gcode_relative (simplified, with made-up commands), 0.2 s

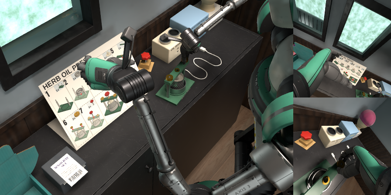R 319 -435 142, 1 0 -100, -1 -100 0, 22, tips 15 27 124, 24 64 125, 6 65 125, -10 43 56, -22 42 51. L 495 66 545, 1 -84 -55, -100 -5 6, 96, tips 15 12 123, 21 -106 124, 4 -106 125, -13 -107 122, -28 -104 102. Base. Camera 275 698 1150, 12 -65 -75, -98 -19 0

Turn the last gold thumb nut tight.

T1 G91 G1 X-0.6 Y0.5 Z0.3 A0.1 B0.1 C-12.1 S9.1
T1 M100 (thumb) -1.7 -12.6 3.2
T1 M100 (index) 0.7 5.6 1.5
T1 M100 (middle) 0.0 5.2 1.7
